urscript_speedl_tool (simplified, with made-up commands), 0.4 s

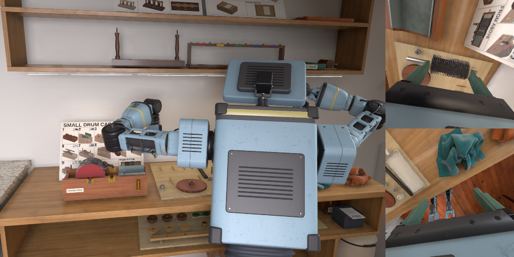R 495 374 1455, 0 100 0, 100 0 -10, 110. L -189 480 1552, 0 100 0, -23 0 97, 90. Base. Camera 654, 1 24 97, 100 -2 0

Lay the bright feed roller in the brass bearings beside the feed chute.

right: speedl(in_tool([0.000, 0.000, 0.000, 0.00, 0.00, 0.00]), a=5)
right: rq_move(0)
left: speedl(in_tool([0.238, -0.133, -0.048, -0.01, 0.00, 0.02]), a=5)
left: rq_move(70)
set_base([0.000, 0.000, 0.000])
